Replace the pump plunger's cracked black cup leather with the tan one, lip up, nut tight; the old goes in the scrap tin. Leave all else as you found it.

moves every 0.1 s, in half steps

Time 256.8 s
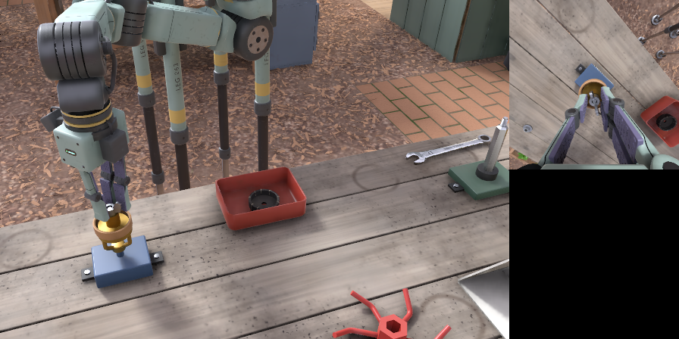C537 R445625396500600500547500588026e437587483

R500500500500500500538
hold
hold
hold
hold
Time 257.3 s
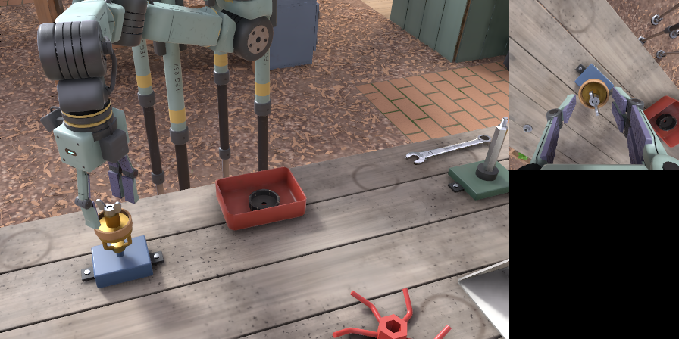C537 R445625396500600500547500588060e437587483

hold
Re498506499
Re496520492
hold
R500496500e499516492
R500482500e506498495
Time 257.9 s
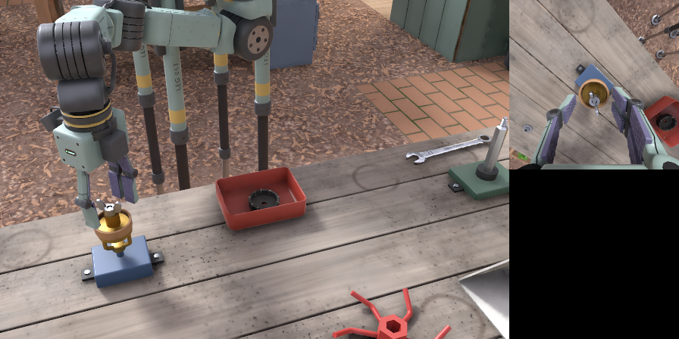C537 R445625396500600500547500588060e436590482

R502466501e511484498
R500448503497500500500e514470505
R502444511488500503500e490470525
R506446522477500508500e459478554
R508454533467500511500e436492572
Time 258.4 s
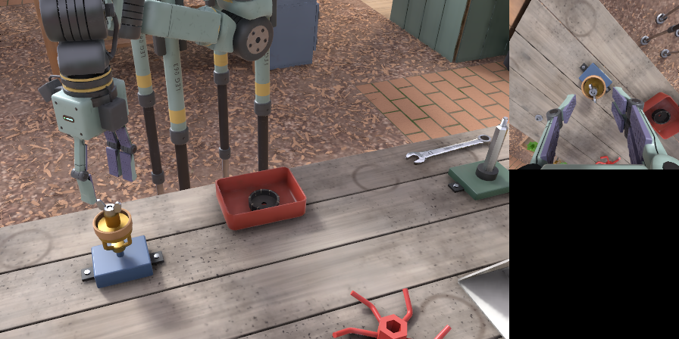C537 R446614398497600492547509588060e434584487

R512458541463500510500e428508579
R515464548462500512500e432514581
R518470550463500510500e442506584
R517476549463500510500e452500584
R514482545465500511500e458506578
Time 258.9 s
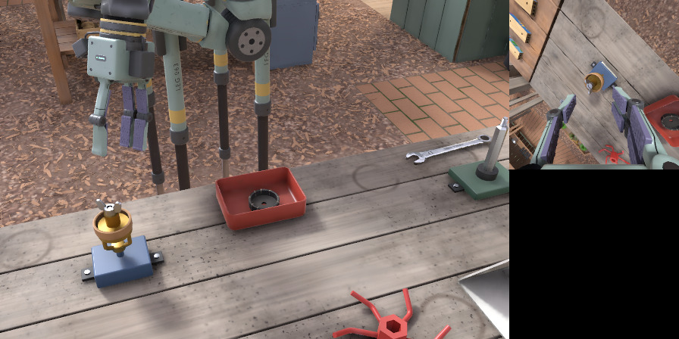C537 R449605410487590459544542579060e419585508

R512486538469498509500e467510567
R510492527476498505500
R504496515486500502500
R503498507493500503500
hold
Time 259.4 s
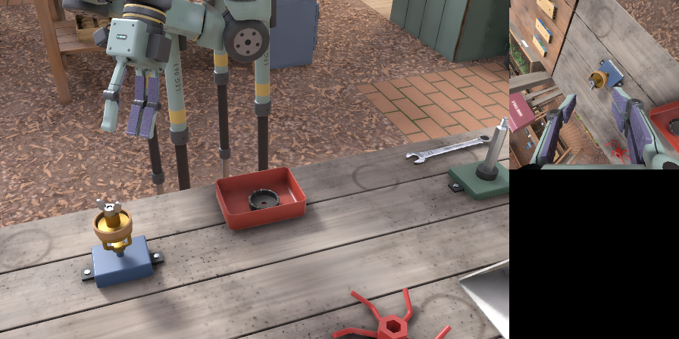C537 R451603416482580443541559569060e413587520

hold
hold
hold
hold
hold
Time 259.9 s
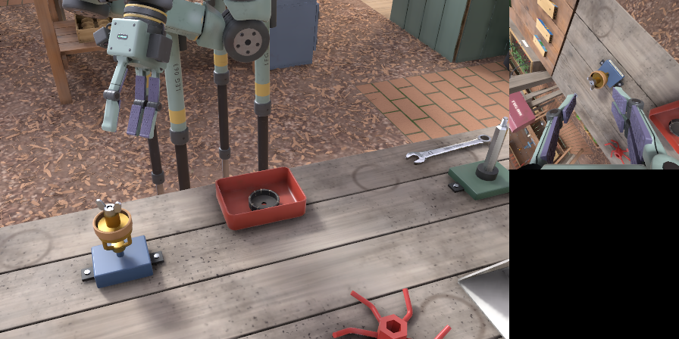C537 R451603416482580443541559570060e413587519

hold
hold
hold
hold
hold
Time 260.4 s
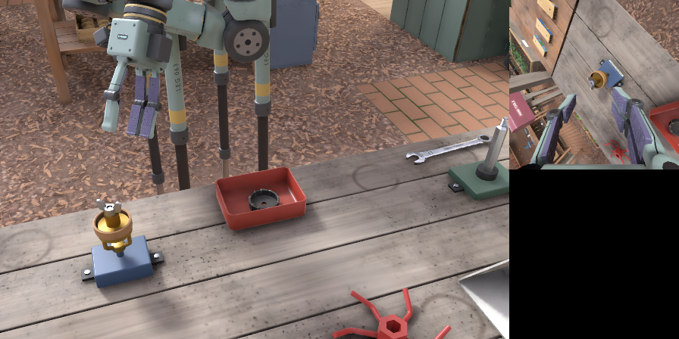C537 R451603416482580443541559570060e413587519

done
